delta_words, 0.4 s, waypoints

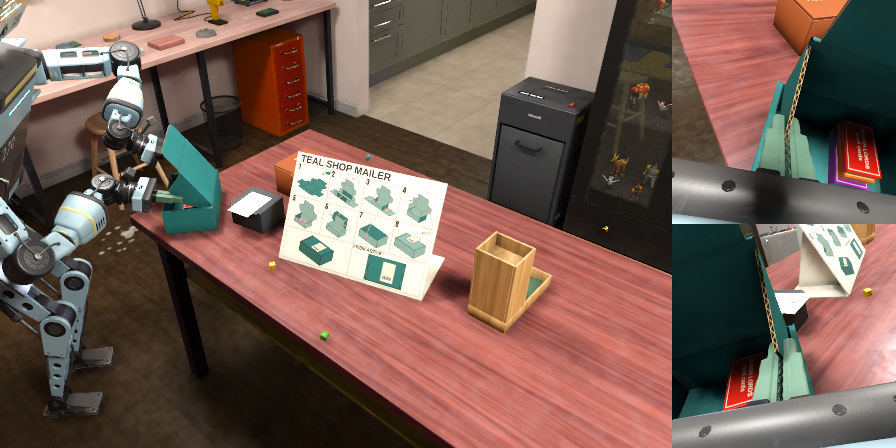R -488 892 1407, 98 21 6, 5 3 -100, 2. L -517 877 1599, 83 54 13, 18 -4 -98, 2. Base. Camera 1006, -2 58 82, 100 3 0

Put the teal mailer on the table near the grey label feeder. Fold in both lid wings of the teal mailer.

R left 2 down 5 away 1 tipright 2 open 1 L left 1 down 2 near 2 tipright 2 open 1 B500500500
